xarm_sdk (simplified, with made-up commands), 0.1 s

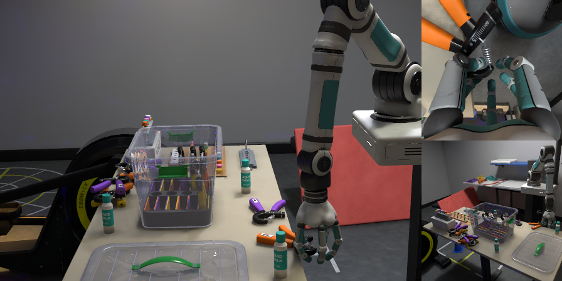R 325 269 5, -3 4 -100, -67 74 5, 37, tips 0 -30 147, 24 -7 147, 15 20 147, -15 20 147, -26 -8 147. Base. Camera 569 1751 718, 2 -97 -26, -100 -1 -3
arm.set_servo_cartesian([325.2, 269.0, 5.4, 177.1, -0.1, -138.1])
arm.set_gripper_position(200)
arm.move_thumb(0.0, -29.8, 147.0)
arm.move_index(24.2, -7.5, 147.0)
arm.move_middle(14.6, 20.3, 147.2)
arm.move_ring(-14.9, 20.0, 147.1)
arm.move_little(-25.8, -8.4, 146.7)
base.move(0.0, 0.0, 0.0)

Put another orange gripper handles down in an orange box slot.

arm.set_servo_cartesian([325.4, 269.1, 5.4, 177.2, -0.1, -138.1])
arm.set_gripper_position(160)
arm.move_thumb(0.0, -30.1, 147.0)
arm.move_index(18.2, -6.0, 147.0)
arm.move_middle(10.6, 15.3, 147.2)
arm.move_ring(-10.9, 15.1, 147.1)
arm.move_little(-20.8, -6.9, 146.7)
base.move(-0.1, 0.2, 0.0)
